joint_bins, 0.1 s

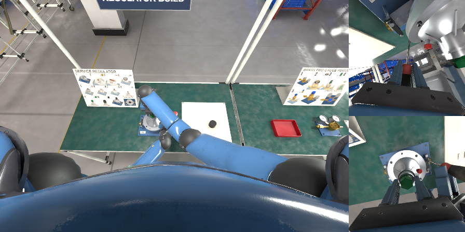R joints -42 33 63 0 -96 -134, 486 151 188, 0 0 -100, -7 -100 0, 41. L joints -38 -14 95 -54 -36 29, 481 42 151, 88 -8 -46, 34 78 52, 25. Torso joints 845. Base. Camera 93 1 942, 45 1 -89, 2 -100 0

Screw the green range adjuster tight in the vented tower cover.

128 128 128 128 128 128 68 128 128 128 128 128 128 0 128 128 128 128
